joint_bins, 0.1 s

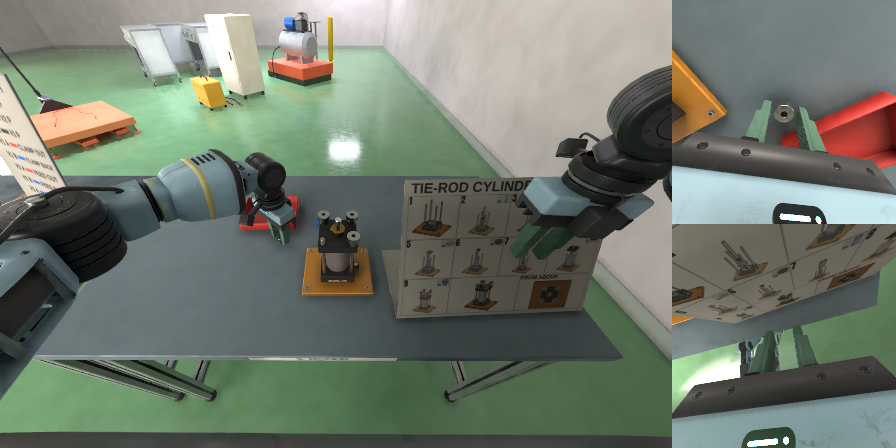R joints 114 64 -68 120 99 -107 -119, 417 -309 220, 0 1 -100, -7 -100 -1, 26. L joints 110 22 -96 65 88 -80 3, 619 161 26, 0 1 -100, 66 75 1, 36. Torso joints 414. Base. Head 0 45. Camera 191 0 502, 71 0 -71, 0 -100 0

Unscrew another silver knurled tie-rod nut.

128 128 128 128 128 128 128 59 129 128 129 129 128 127 128 83 128 128 128 128 128 128
